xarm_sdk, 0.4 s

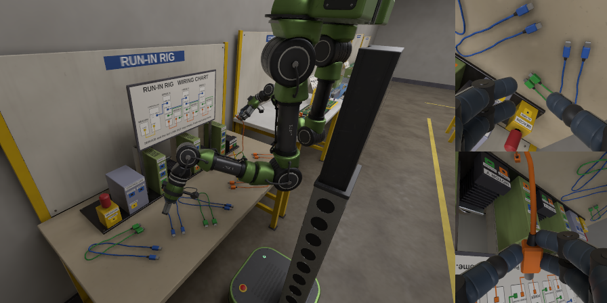R 501 -237 358, 36 61 -71, -79 60 12, 10, tips 0 -14 144, 12 12 146, -12 13 146. L 349 450 248, 41 -8 -91, -41 87 -26, 26, tips 0 22 146, 12 -21 146, -12 -21 146. Base. Camera -173 834 843, 50 -71 -50, -80 -60 5
right.set_servo_cartesian([501.2, -237.4, 357.8, 170.1, 44.2, -134.2])
right.set_gripper_position(66)
right.move_thumb(0.0, -14.5, 143.9)
right.move_index(11.5, 12.2, 146.3)
right.move_middle(-11.5, 12.7, 146.2)
left.set_servo_cartesian([348.6, 449.7, 247.5, -164.1, 19.0, -149.3])
left.set_gripper_position(174)
left.move_thumb(0.0, 22.3, 145.5)
left.move_index(11.5, -20.5, 146.5)
left.move_middle(-11.5, -20.6, 146.5)
base.move(0.0, 0.0, 0.0)

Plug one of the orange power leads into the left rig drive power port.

right.set_servo_cartesian([493.9, -277.4, 481.4, 141.9, 47.8, -166.7])
right.set_gripper_position(2)
right.move_thumb(0.0, -1.0, 138.4)
right.move_index(11.5, 0.3, 141.9)
right.move_middle(-11.5, 1.2, 141.8)
left.move_thumb(0.0, 22.6, 145.3)
base.move(0.1, 0.0, 0.0)
